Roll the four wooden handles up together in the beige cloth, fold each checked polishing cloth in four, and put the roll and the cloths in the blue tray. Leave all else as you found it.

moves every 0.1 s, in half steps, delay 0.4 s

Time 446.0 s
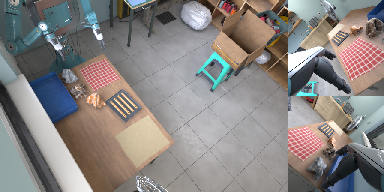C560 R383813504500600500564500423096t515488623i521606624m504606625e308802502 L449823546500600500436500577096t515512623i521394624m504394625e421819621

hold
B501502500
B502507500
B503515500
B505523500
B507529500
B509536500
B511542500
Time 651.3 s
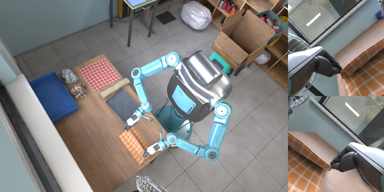C560 R517856378469589466429454447000t512543624i521546624m504550625e533826480 L549856335458588480571546553000t509459624i521458623m509448628e658828335

R513520510496500507500 L513518510496500507500
R511518509497500505500 L511518509494500506500
R507510504498500503500
L502504501
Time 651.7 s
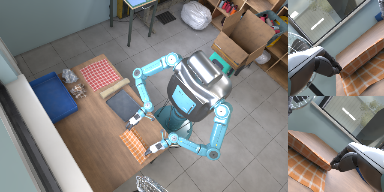C560 R520860381463585462432447449000t512543624i521546624m504550625e536830483 L553860337453585476568552551000t509459624i521458623m509448628e662831337

R500500500
hold
hold
hold
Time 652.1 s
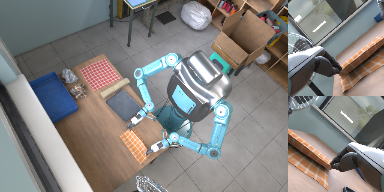C560 R522863382460583460434444450000t512543624i521546624m504550625e538831484 L554863339450582474567556549000t509459624i521458623m509448628e664833339

hold
R502502501499500502500 L503502502499500502500
R504506505 L505506503
R507508507497500501500 L509508505498500503500
R507508507496500502500e501502506 L509508505
R509508508 L509508508498500503500
R508510510498500503500 L511510509498500503500
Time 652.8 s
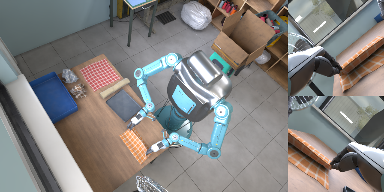C560 R522864382460582460434443451000t512543624i521546624m504550625e538832485 L555864339449582474566557549000t509459624i521458623m509448628e665833339

R511510509498500503500 L513512510498500503500
R513510510496500502500 L512510507498500503500
R511510509496500502500 L510510506498500503500
R507510507 L507508507
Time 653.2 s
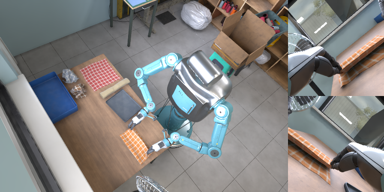C560 R524865384458581458435441452000t512543624i521546624m504550625e539833486 L557866340447580472565559548000t509459624i521458623m509448628e667834341

R506508506499500502500 L507508507
R507506504 L507506504497500501500
hold
R502500501 L502502501
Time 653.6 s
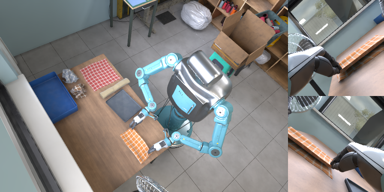C560 R526868386457579457436439453000t512543624i521546624m504550625e541834488 L559867342446579471564561547000t509459624i521458623m509448628e670836343

hold
L500500500
hold
Rt506525489i498485493m501492496 Lt508475489i498510494m496514492
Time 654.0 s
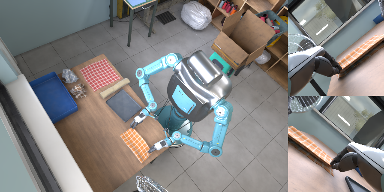C560 R527868386456579456436439453000t512543624i521546624m504550625e542835488 L560868343445578470563562547000t509459624i521458623m509448628e670836343

R500498500501502503500t505514494i499496498m501498498 L500496500t507485494i499501499m496507495
R501496503t504498499i501509501m501508500 L502494501t506501499i501486503m496496497
Rt503488500i501516502m500513500 Lt506511501i501480503m498489499
Rt504486501i500518502m500512500 L500500500502500501500t507513501i501480502m498489498
Rt503488501i499513500 Lt505511501i500486500m499492499
Rt501496500i499504499m500502500 Lt501504500i500496500m499498499
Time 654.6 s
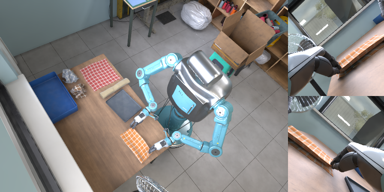C560 R527868387455578457437438454000t512543623i521548625m504553625e542835488 L560868343445578470563562547000t508458623i520455623m506446627e670836343

Ri500499499
Lt499499500
hold
hold
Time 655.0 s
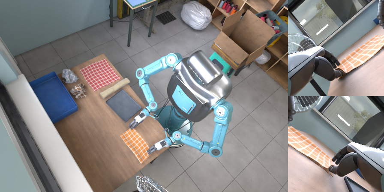C560 R527868387455578457437438454019t516530624i521564625m504564625e542835488 L560868343445578471563562547020t516471624i521435625m504436625e671836343

R509496505501500498500t499495500i500505500m500505500 L507496507501500498500t500505500i500496500m500495500
R519490512502498497500i500506500m500506500 L517490515500500496500t500506500i500495500m500494500e507494493
R521488515502498497500 L521488515500500496500
R519486514502498497500m500502500 L519488514503500495500
R514484511506498494500 L520484513504502493500
R513480510508494491500 L521480508505502489500
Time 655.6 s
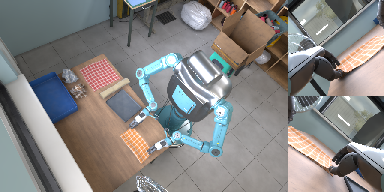C560 R528867388456579457436439453023t515527624i521566625m504566625e542835490 L561867344446579471564561547023t515472624i522434625m504434625e671836343

R511474509512490489500e474476508 L524476503507504485500
R511472509515488488500e471470505 L529472499508506484500
R511470509516486486500e472470504 L533468492509506482500
R510466506516486486500e470468503 L536466487510506480500
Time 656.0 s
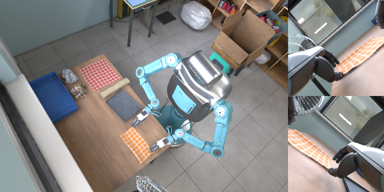C560 R532864391460582459435443450029t515525624i521569625m504569625e541833492 L566864347449582473567557548030t515476624i522431625m504430625e674833341

R505468503517484484500 L532468482512508481500
R502468501517482487500 L528470477510508480500
R501472498516478489500 L525472475506510483500
R501474494516474493500 L521474473504512486500
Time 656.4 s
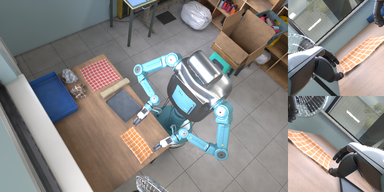C560 R535858393472589465435455438029t515525624i521569625m504569625e534827493 L573858346459589480575545548030t515476624i522431625m504430625e677825333

R501476491515472495500 L519478474503512488500
R500478488512474496500 L517482473503512488500
R498480487511476497500 L516484474502512489500
R500484486511478497500 L516486477501510491500
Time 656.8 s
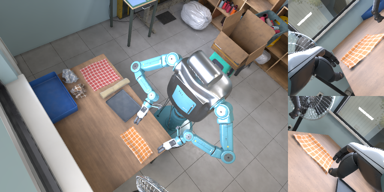C560 R536852393484595473442469425029t515525624i521569625m504569625e528819492 L579852342470595488583532545030t515476624i522431625m504430625e681814326

R500486486509480496500 L515488479501510491500
R498488485509482496500 L514490481503508492500
R498490485509482496500 L512492481503508492500
R498490485508484498500 L511494483501506494500
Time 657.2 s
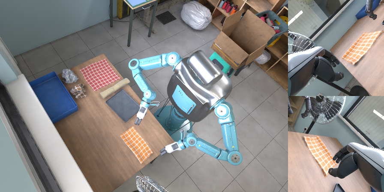C560 R537847391491597479457477412029t515525624i521569625m504569625e524812490 L583848336477597491589524538030t515476624i522431625m504430625e685806323

L506496490500504496500
hold
hold
hold
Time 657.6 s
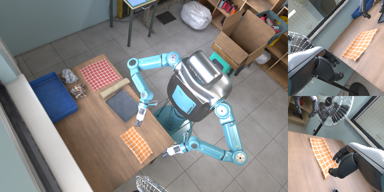C560 R536845388496599486470485406029t515525624i521569625m504569625e521808486 L586846332483598494593518532030t515476624i522431625m504430625e688801322

R499500490501492498500t500494500i500505500m500505500
R497502482503484499500
R498502477503482499500
R499502476503482499500
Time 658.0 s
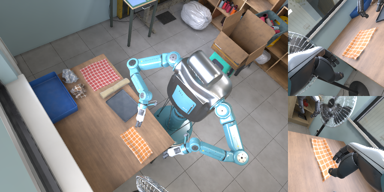C560 R536845387496599487471486405029t515525624i521569625m504569625e521807486 L587846332484599494593517531030t515476624i522431625m504430625e688800322

R498504473503480502500
R496508472504476500500
R497510470504474500500e496484469
R498512468504474500500e498484466
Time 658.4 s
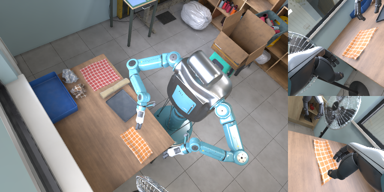C560 R536845383498599488484488402040t515519624i521574625m504574625e520805482 L587846332484599494593517531030t515476624i522431625m504430625e688800322

R498514466504472500500
R496514465506470499500
R495518466506468499500
R495518466504468500500
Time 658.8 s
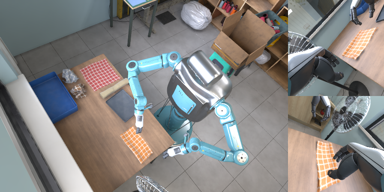C560 R535848375499600492505492400040t515519624i521574625m504574625e520803475 L587846332484599494593517531030t515476624i522431625m504430625e688800322

R498520466503468502500
R498520468503468502500
R497524470502470501500
R498526473502472501500
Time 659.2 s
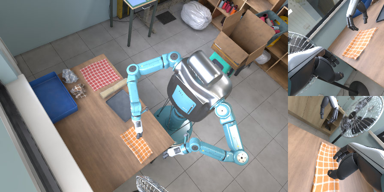C560 R535851369501600496525496403040t515519624i521574625m504574625e522802465 L587846332484599494593517531030t515476624i522431625m504430625e688800322

R499528476502474501500
R498528477501476503500
R498526480501478503500
R497524482502480501500
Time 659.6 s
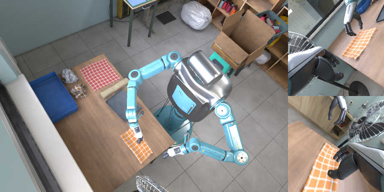C560 R534856363502600498546498411040t515519624i521574625m504574625e526803454 L587846332484599494593517531030t515476624i522431625m504430625e688800322

R497524482502482501500
R500522486501484503500
R501512491501490503500
hold
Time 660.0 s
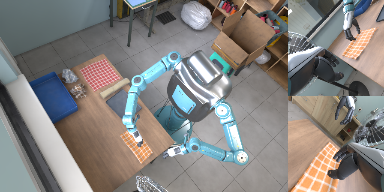C560 R534862358501600500561499420040t515519624i521574625m504574625e533804444 L587846332484599494593517531030t515476624i522431625m504430625e688800322

hold
hold
R502508501
R502514501
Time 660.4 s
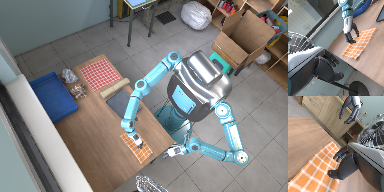C560 R534864356500600500567500425040t515519624i521574625m504574625e537804438 L587846332484599494593517531030t515476624i522431625m504430625e688800322

R504518500
R506520499500498500500
R506520499
R506516499
hold
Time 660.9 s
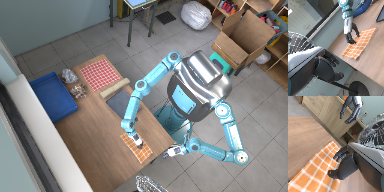C560 R534866356500600500567500425040t515519624i521574625m504574625e538805437 L587846332484599494593517531030t515476624i522431625m504430625e688800322

hold
hold
R500502500
R500508500
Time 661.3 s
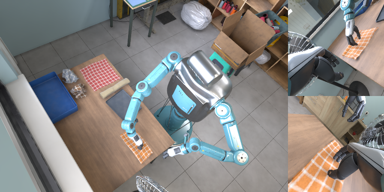C560 R535870356500600500567500426040t515519624i521574625m504574625e540806436 L587846332484599494593517531030t515476624i522431625m504430625e688800322

R500512500
R501510498
R500510500
hold
Rt500501501i500501501
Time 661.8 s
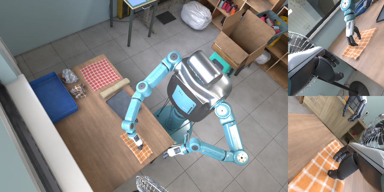C560 R535871356500600500567500426040t515519624i521574625m504574625e541807436 L587846332484599494593517531030t515476624i522431625m504430625e688800322

R499508502m500501501 L501500498
Rt500502501
R499508502i500502500m500501501
hold
hold
